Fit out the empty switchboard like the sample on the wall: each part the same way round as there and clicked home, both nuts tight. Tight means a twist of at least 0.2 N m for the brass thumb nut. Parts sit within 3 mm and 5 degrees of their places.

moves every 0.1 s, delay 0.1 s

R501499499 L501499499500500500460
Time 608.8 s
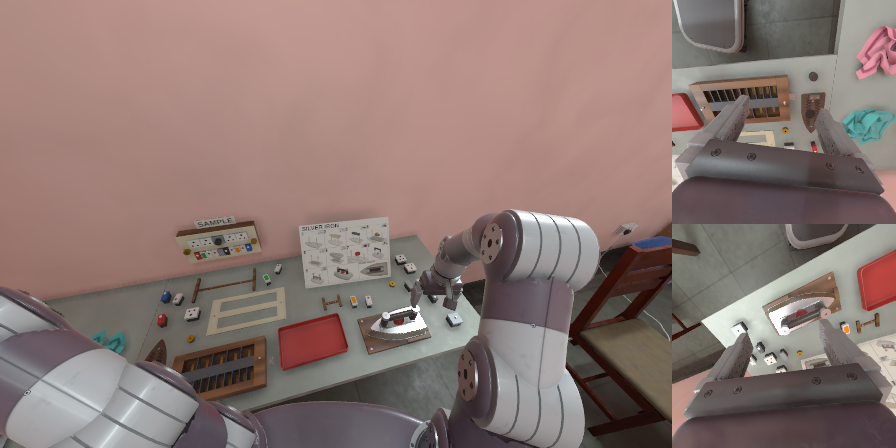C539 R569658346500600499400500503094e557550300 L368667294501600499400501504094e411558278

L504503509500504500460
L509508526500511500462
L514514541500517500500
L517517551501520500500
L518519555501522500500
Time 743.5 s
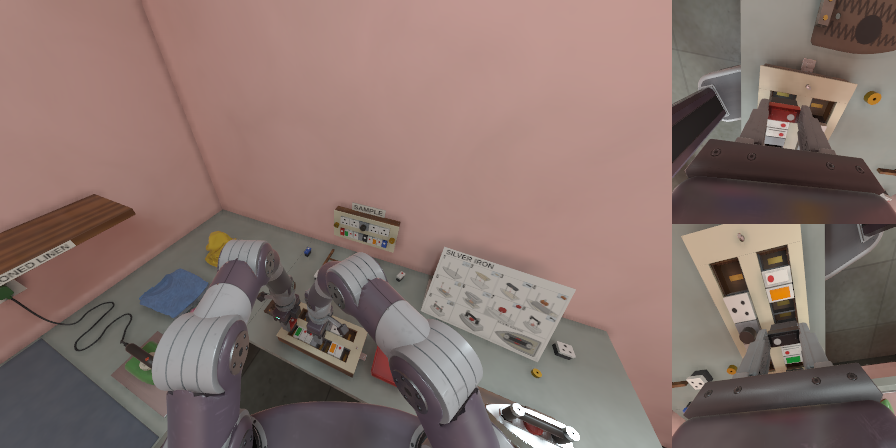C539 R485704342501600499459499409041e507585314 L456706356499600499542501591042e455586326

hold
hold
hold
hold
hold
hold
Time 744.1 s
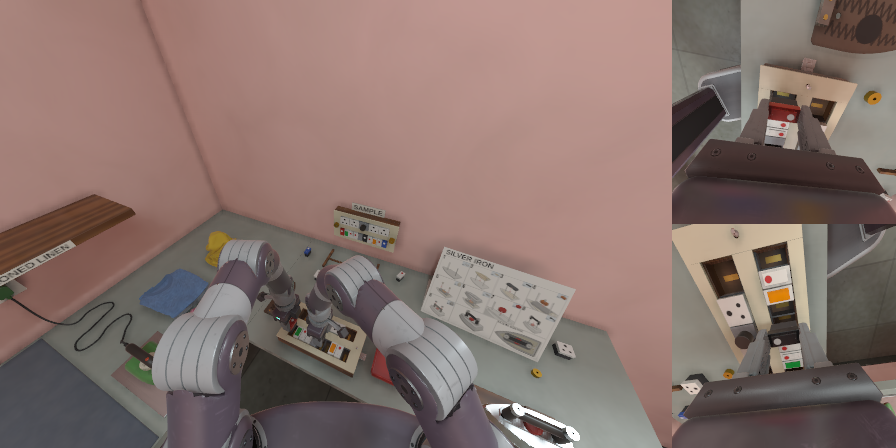C539 R485706342500600499459499409041e506589315 L456706356499600499542501591042e455586326

L502499499
hold
R501499499
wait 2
R500505498 L500505498
R500511497501499500500 L500510497501500500500
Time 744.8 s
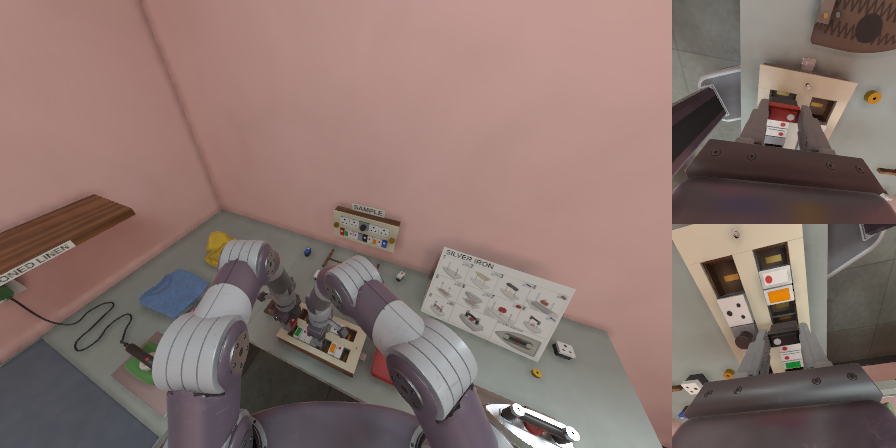C539 R485707342500600499459499409041e506589315 L456707356499600499542501591042e455586326

R500513498 L500512498
R501512499 L501511499
R501512499 L501513499
R501512499 L501512499
R501507499 L501507498
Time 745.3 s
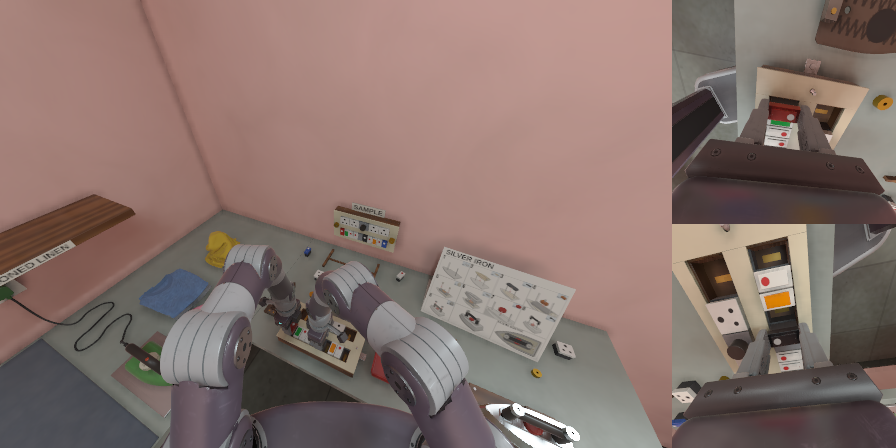C539 R485714342500600499460499409041e505594316 L456714355499600499542501591042e455591328

hold
hold
R501507499 L500507499
R501514499 L501514499
R501516499 L501516499
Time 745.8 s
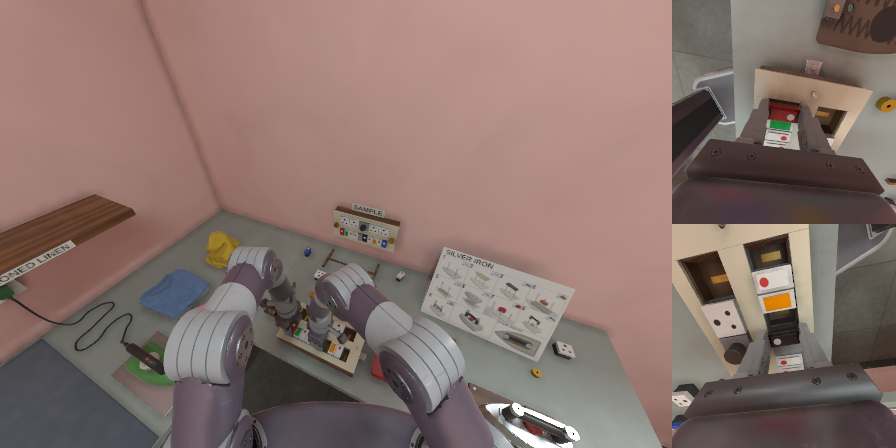C539 R485717342500600500460500408041e504596317 L456716356499600500542500591042e455594330

R501516499 L501515499
R501513499 L501513499
R501511499 L501510499
R501506499 L501505500
R501500499 L501500500
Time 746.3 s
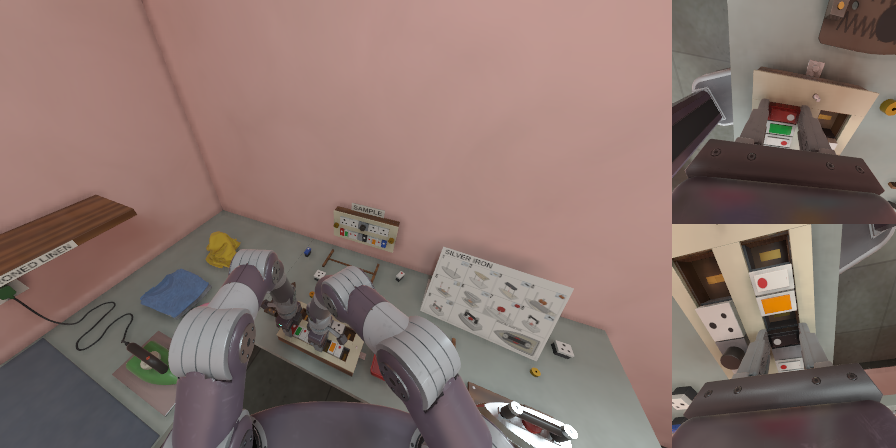C539 R485718343500600500460500408041e504599319 L456718357499600500542500591042e455596331

R501499499 L501498500
hold
hold
R501499499499500499510 L501498499500500500510
R501499499499500499508 L501498499500500500508
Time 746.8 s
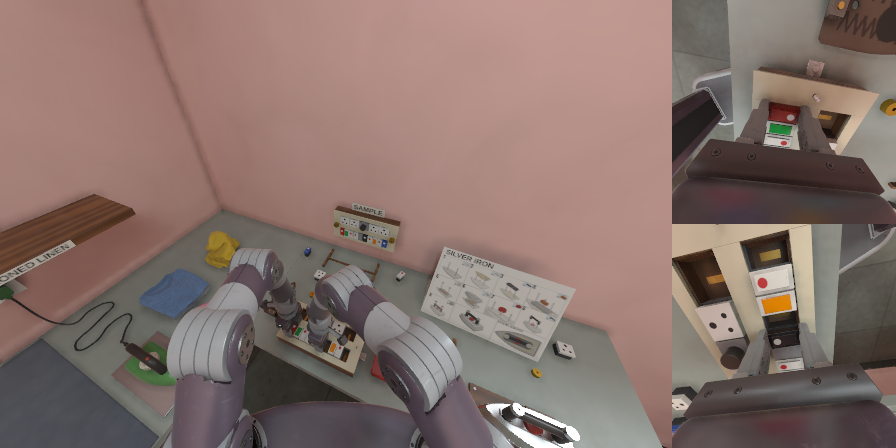C539 R485718342500600500460500408041e504598317 L456718356500600500542501591045e455596330

L501499499
hold
R501496499 L500496499
R501483499 L500483499
R503469499500501501500 L499468501500499500500
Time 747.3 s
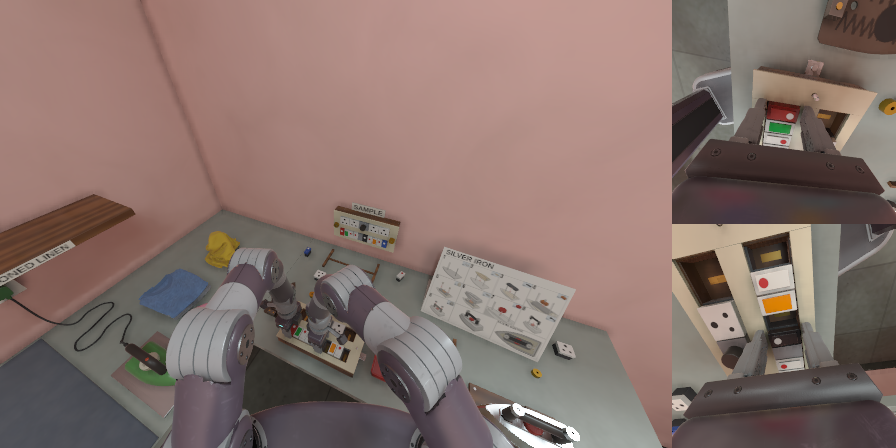C539 R485715342501600499460500408049e504596316 L456715355500600499542501591050e455593329

R517465500500503500500 L493461511500493500500
R534468503500505500508 L485463521500486500508
R549478506500507500500 L481474528500485500500
R557486507500507500500 L481487527500488500500
R560492507500506499500 L489495516500493500500
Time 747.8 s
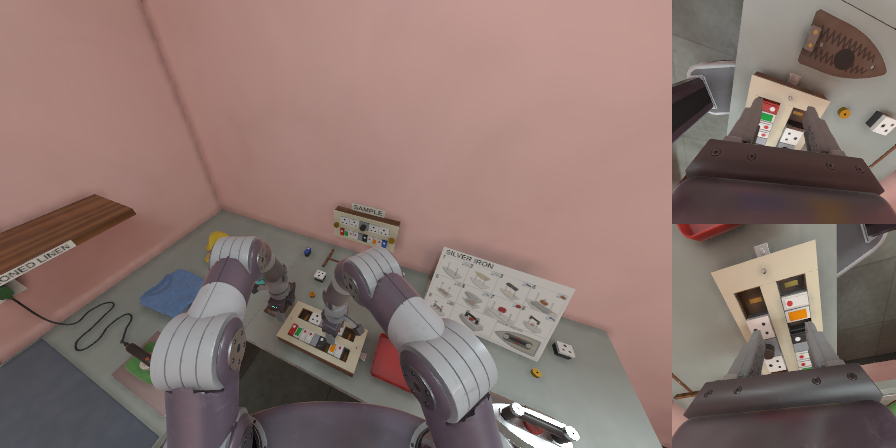C539 R501702344500600500452499412057e514583316 L449700366500600500525500597058e451584327

R560494506500506499500 L496498505
R552496504500506499500
R540497503500504499500 L501499498
R522498501500502499500
hold
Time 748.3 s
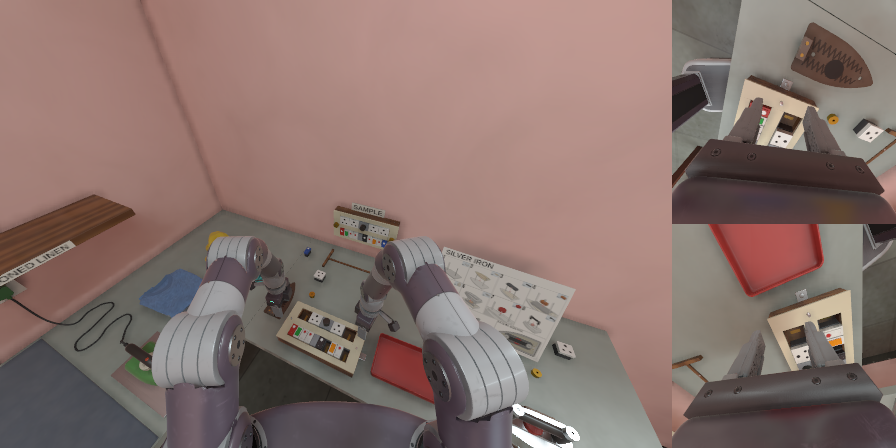C539 R526699347499600499445499417057e531578319 L447700368500600500521500598058e448585328

hold
hold
hold
B506500497
B516499492
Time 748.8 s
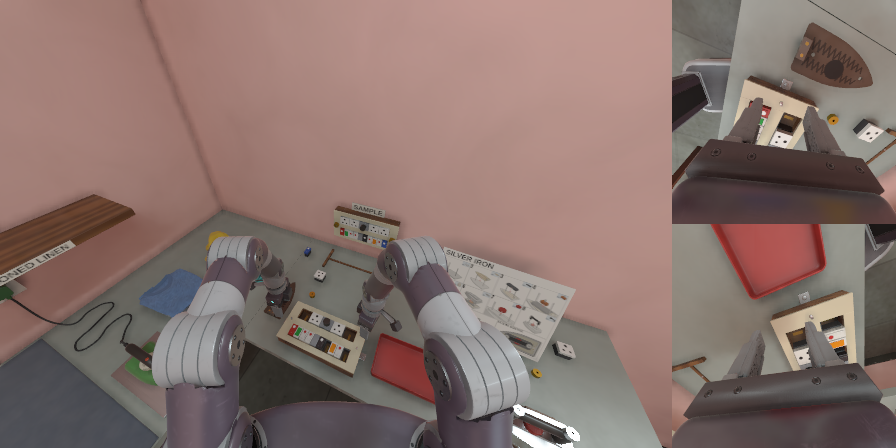C539 R526699347500600499444500417057e533578319 L447700368500600500521500598058e449585328

B527499487
R501501504500500500500 B537499483
B546498479
B553497475
B556497473
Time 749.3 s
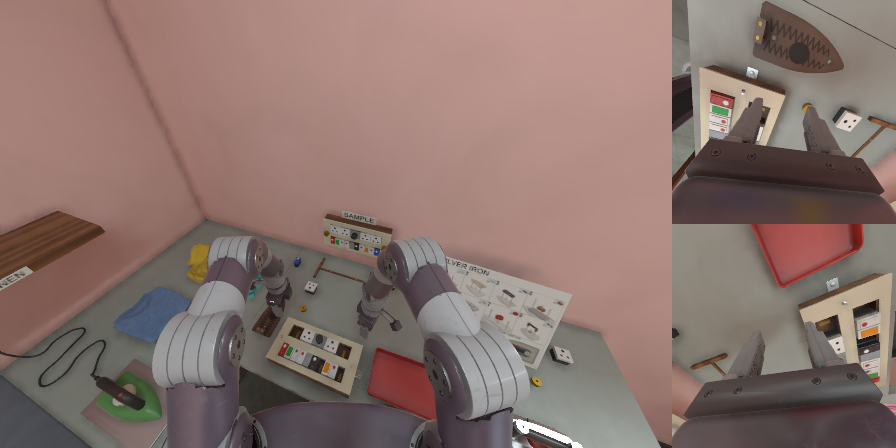C539 R527699347500600500444500417057e532578317 L447700369500600500521500598058e448585326

B558497472
B557497472
R501499497 B555497473
B550497476
B542498480
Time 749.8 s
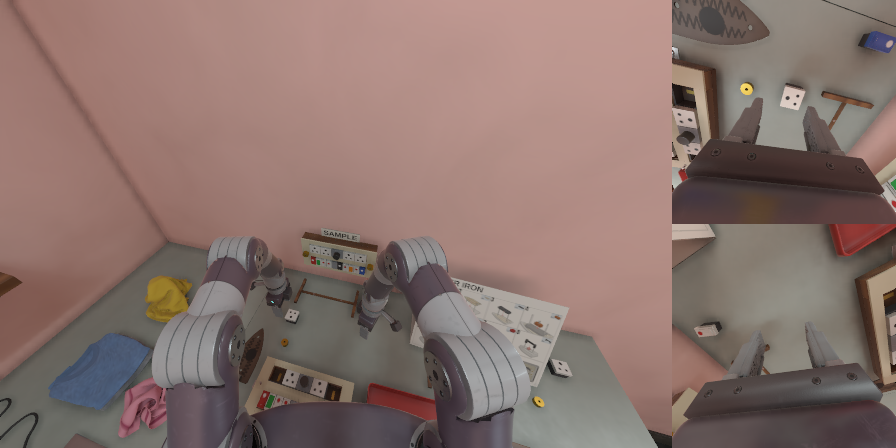C539 R527700346500600500444500417057e532578316 L447700367500600499521501598058e448585324

B533498484
B523499489
B512500494
hold
hold
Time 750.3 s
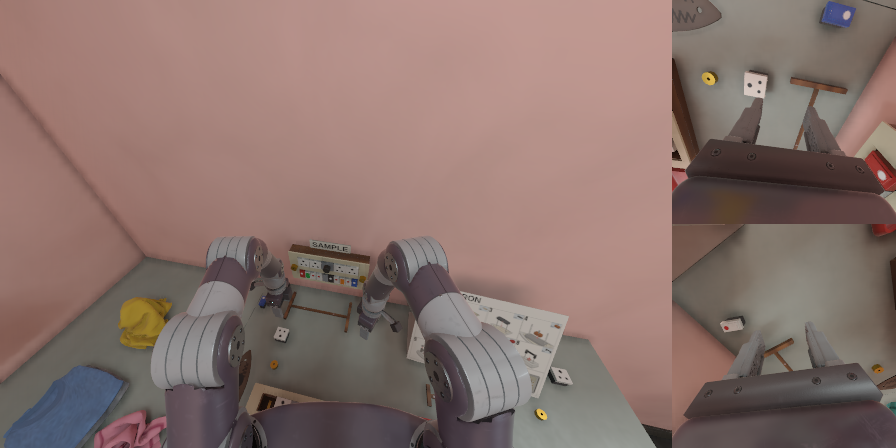C539 R526700345500600500444500417057e532578317 L447700367500600499521501598058e448585326

hold
hold
hold
hold
hold
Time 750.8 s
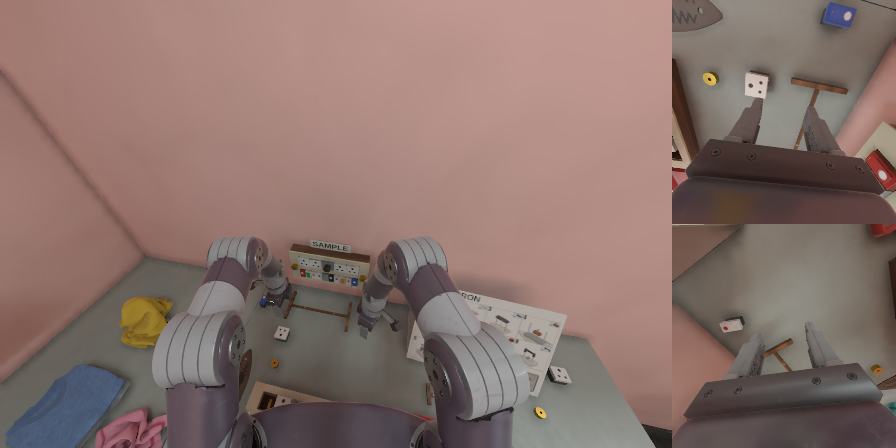C539 R526700347500600500444500417057e533578319 L447700368500600500521500598058e449585328

hold
R515501509 L484500510
R530504521 L468501524
R535509534 L457504534
R534513542 L451507538
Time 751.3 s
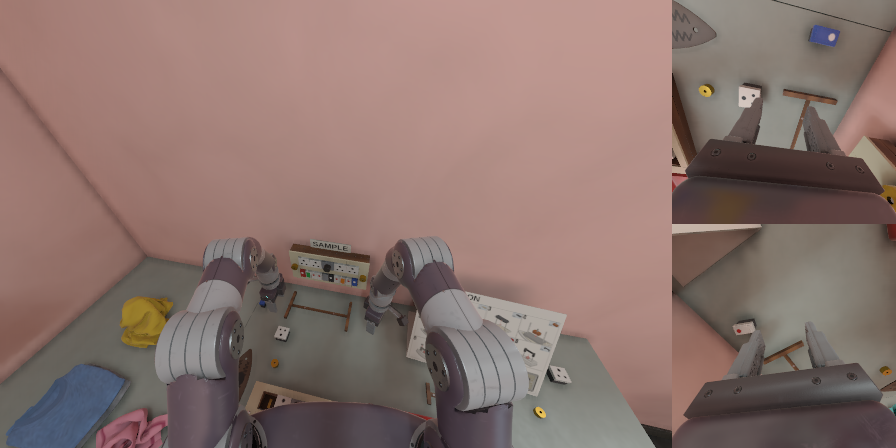C539 R534701353500600500444500417057e537580322 L439700375500600500521500598058e445588331

R525517544 L453515534501499501500
R513519540 L461521527
R506522524 L477526515
R502522507 L492525504
R501515500 L500516499
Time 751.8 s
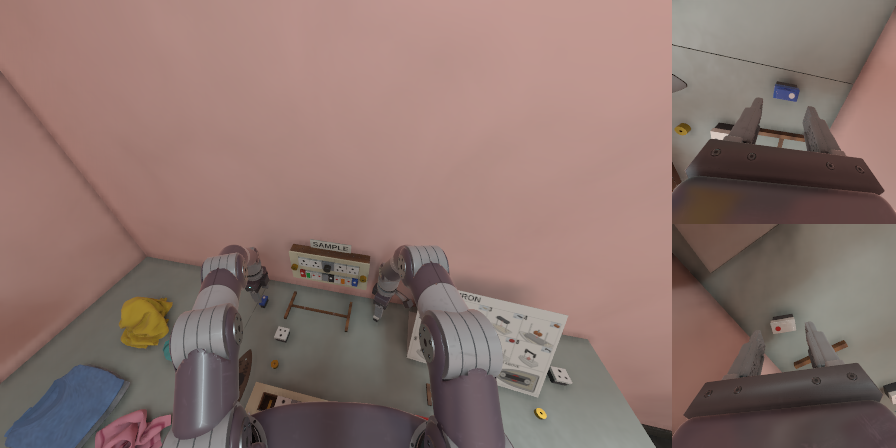C539 R543711371500600499444499417057e545595330 L420711388500600499520501598058e433608336

hold
hold
hold
R497507502 L500507500
R495514504501501500500 L500514501500500499500
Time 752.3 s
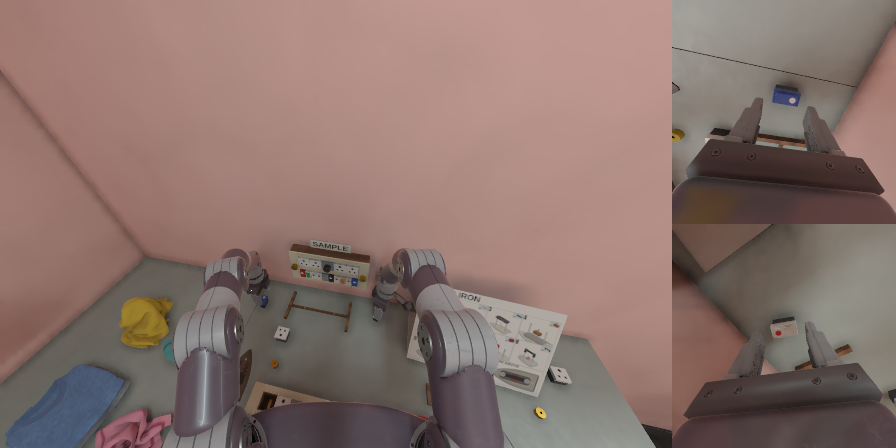C539 R543714371500600500444500417057e544599332 L420714389500600500520500598058e433611337

R495516503 L500517501
R497515502 L500515500500500500500
R499511500 L500511499
R500507499500500500460 L500507499501500500460
R500504499500500500460 L500503499501500500460
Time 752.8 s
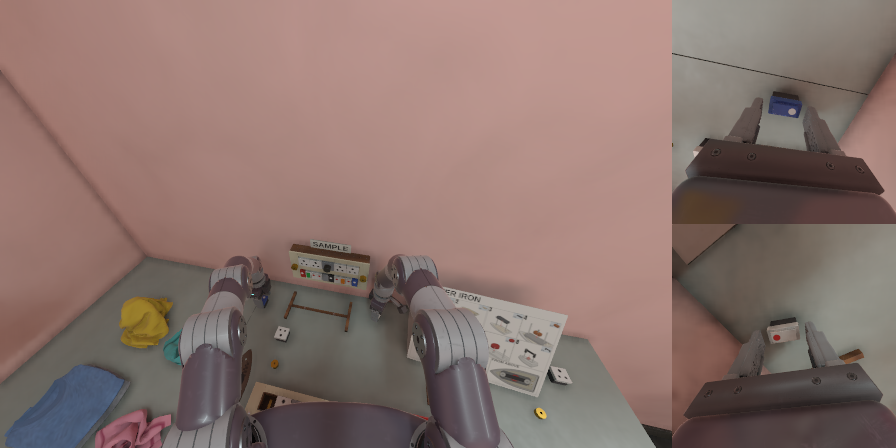C539 R541722373500600500444500417056e543606333 L420722389500600500520500598055e433620337

R500502499500500500460 L501501498500500500460
R501502499500500500490 L501502499500500500490
R501502499500500500490 L501502499500500500490
R501502499500500500490 L501502499500500500490
hold
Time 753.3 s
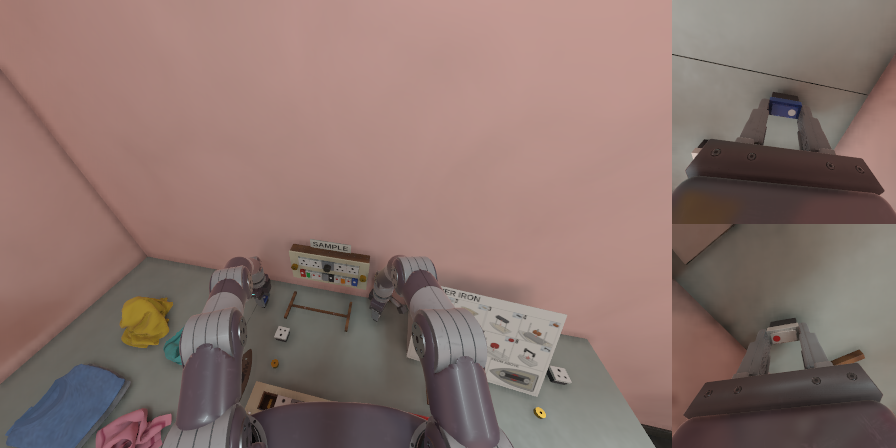C539 R541723373500600500444500417041e543607335 L420722390500600500520500598042e433621338

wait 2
R500486499 L501487499
R500470497 L501472499500501500500
R499461486500498500500 L502459499500506500500
R494464473500495500500 L505456497499511500500
R479467470500491500500 L506459499499514500500
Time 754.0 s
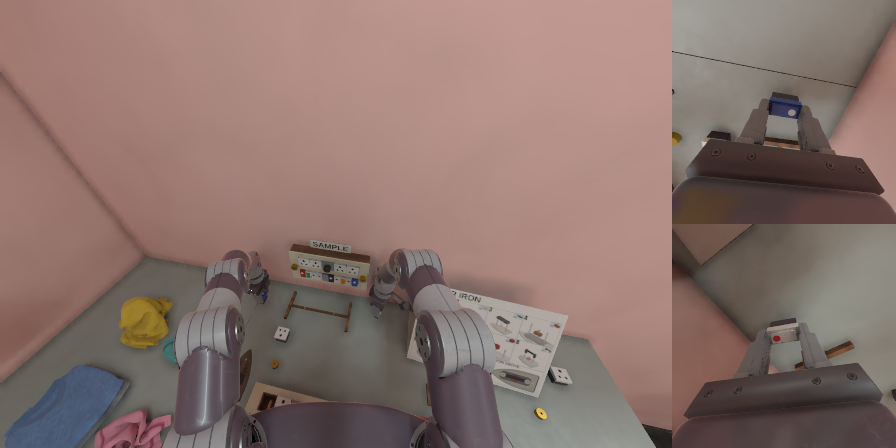C539 R541713370500600501445501417041e543597331 L420713389500600500524500597042e433611336

R465471474499488500500 L506468500499514500500
R460479487498490500500 L504482501499509500500
R465486498499493501500
R479493502
hold
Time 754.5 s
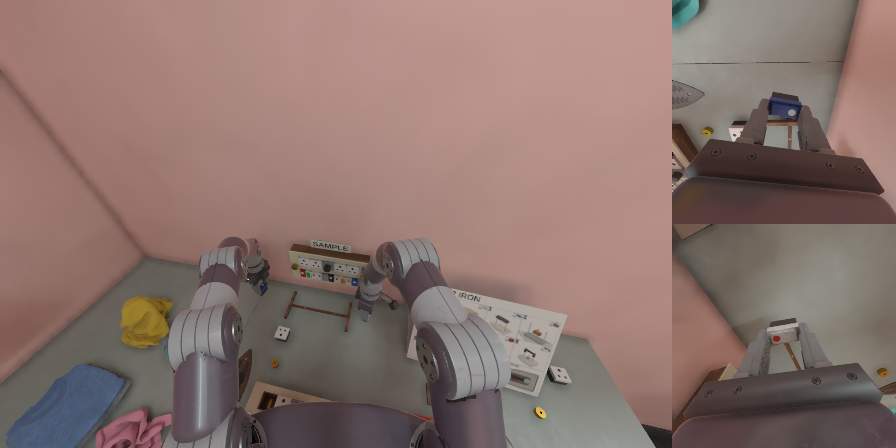C539 R525700362501600500459500409041e533584325 L422700390500600499541501591042e435601336

L502498498501500500500
hold
hold
R500499499 L500499499
hold
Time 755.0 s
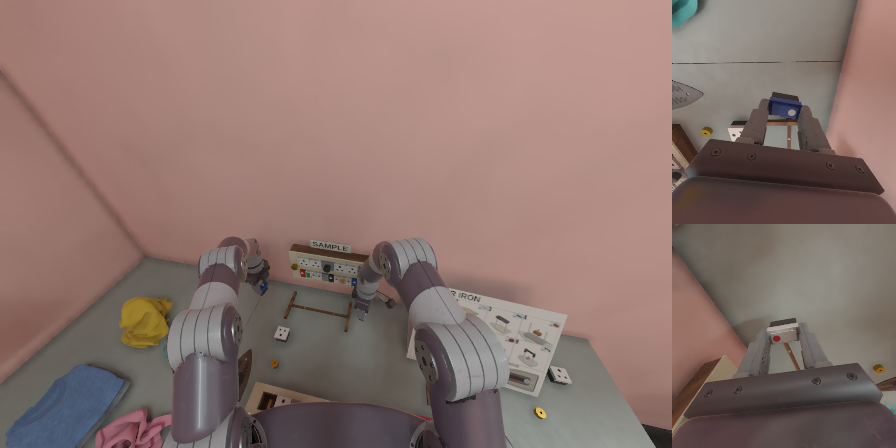C539 R523699362500600500459500409041e532584324 L422700390500600499541500591042e435601336

B497499501
B490497504
B480495508
B468492512
B458489515
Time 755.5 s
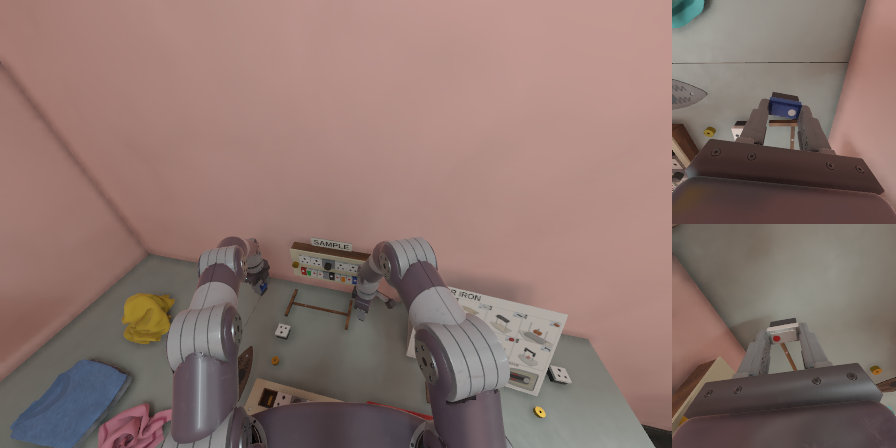C539 R523700361500600500459500409041e532583322 L422700389500600499541501591042e435601333

B450486519
B445484522
B440482523
B437482524
B435482525
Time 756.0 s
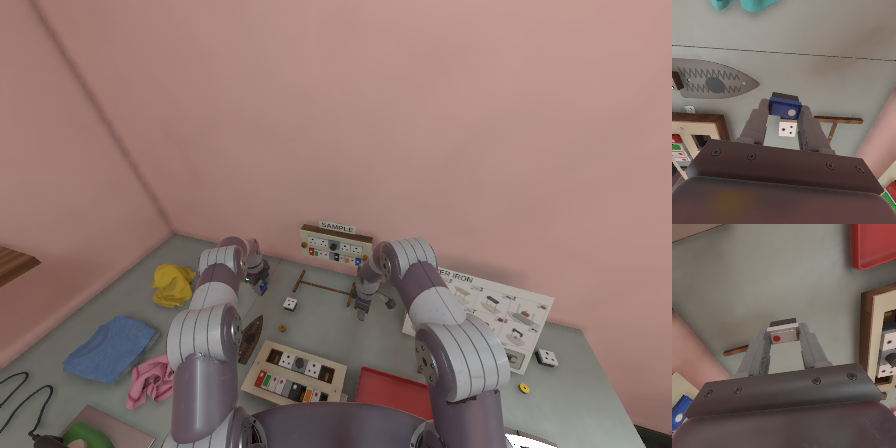C539 R524700362500600500459500409041e532584320 L423700390501600499541501591042e435601331

B438482524
B441483523
B445484521
B452487518
B462489515
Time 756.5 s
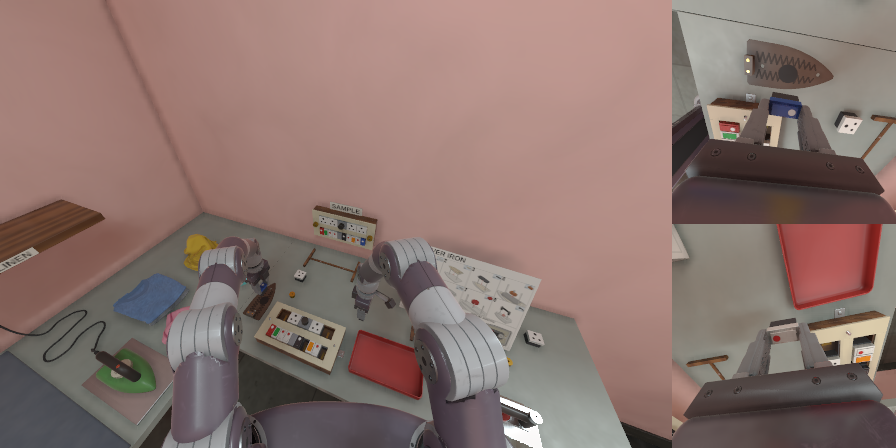C539 R523699363500600500459500409041e532584325 L422700391501600499541500591042e435601337

B471492511
B482495507
hold
hold
hold
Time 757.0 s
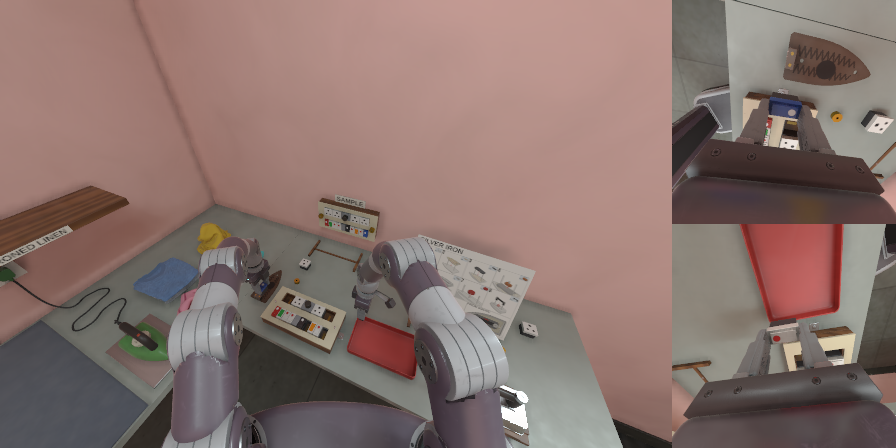C539 R523699363500600501459500409041e532584326 L422700391500600500541500591042e434601338

L517498490 B499500500
L536494476
L549491467
L555491465
L557494466
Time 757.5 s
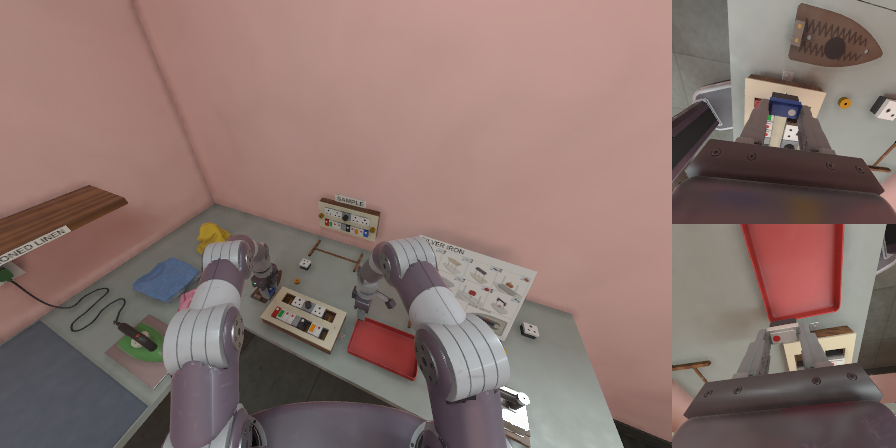C539 R523699362500600500459500409041e532584324 L435699383500600500541500591042e442592333

L557495467
L557494466
L557494464
L557496463
L556500465
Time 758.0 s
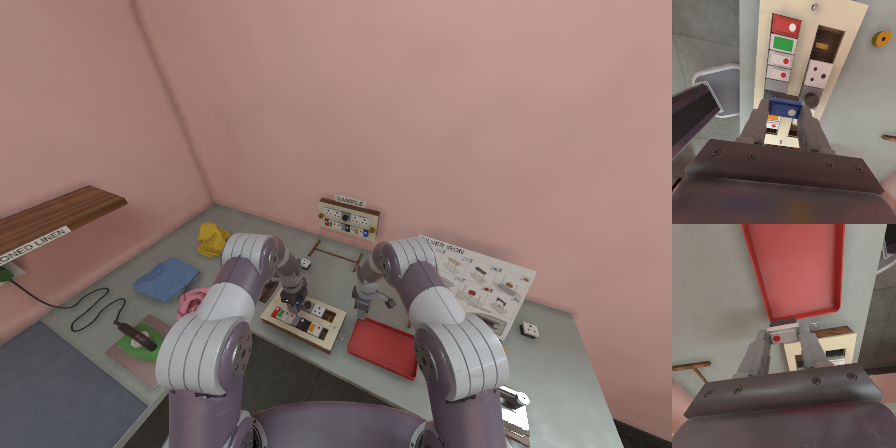C539 R523700362500600500459500409041e532584324 L464696365499600500541500591042e460581325

L549508471
L539518476
L522524486
L508526494499500499500
L501517498
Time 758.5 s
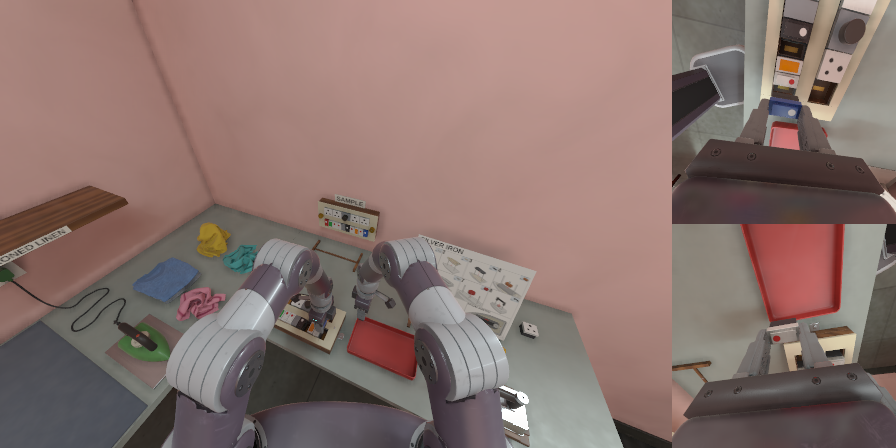C539 R523699362500600500459500409041e531584324 L486702352499600499541501591042e474583321

hold
hold
hold
L499504499500501500500
L499509499500502500500
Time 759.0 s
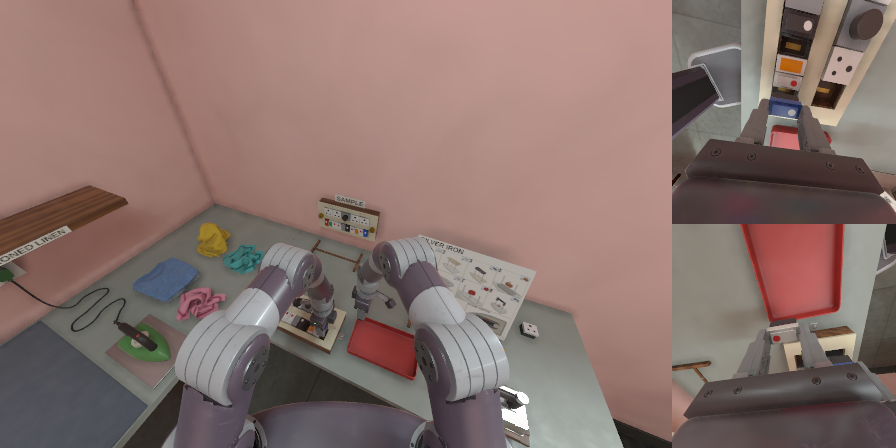C539 R523699362500600500459500409041e532584324 L487706351500600499541501591042e475587322

L499512499
L500512499501500500500
L500512499
L500511499
L499507498
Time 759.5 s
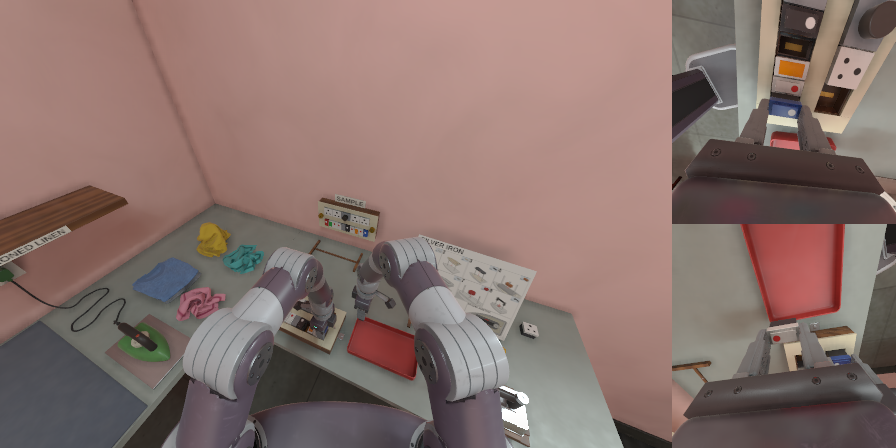C539 R523699362500600500459500409041e532584324 L486713351500600499542501591042e476592324

hold
hold
L500507499
L500514499
L500516499
